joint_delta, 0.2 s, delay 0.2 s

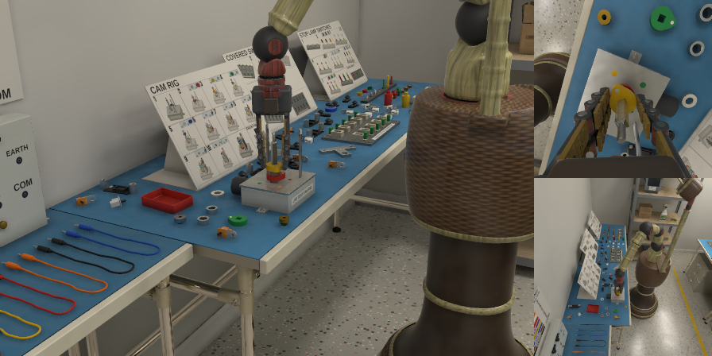R joints -43 22 32 92 0 34 -69, 439 377 112, -1 -1 -100, 93 37 -1, 40. Torso joints 281. Base. Camera -186 1684 615, 41 -84 -35, -90 -44 -2

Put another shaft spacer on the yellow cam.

R500500501501499499501513 B500500500
